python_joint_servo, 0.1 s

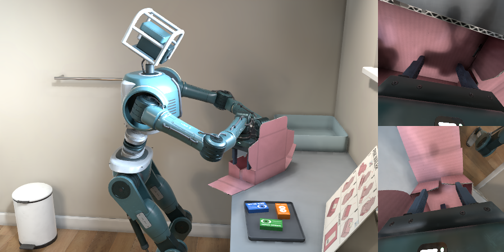R joints 67 23 -76 98 70 -96 20, 435 -51 878, 0 1 -100, -77 63 1, 69. L joints 72 18 -88 71 73 -74 16, 544 59 816, 10 -8 -99, 63 78 0, 79. Torso joints 390. Base. Camera 390 -1756 1599, -10 95 -31, 99 11 0
right.servo_j([1.171, 0.394, -1.330, 1.703, 1.220, -1.680, 0.358])
right.gripper.move(0.069)
left.servo_j([1.257, 0.306, -1.538, 1.236, 1.273, -1.298, 0.278])
left.gripper.move(0.079)
torso.move(0.390)
base.move(0.000, 0.000, 0.000)

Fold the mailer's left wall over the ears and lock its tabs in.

right.servo_j([1.173, 0.392, -1.350, 1.682, 1.224, -1.665, 0.220])
left.servo_j([1.228, 0.374, -1.550, 1.352, 1.222, -1.308, 0.474])
torso.move(0.389)
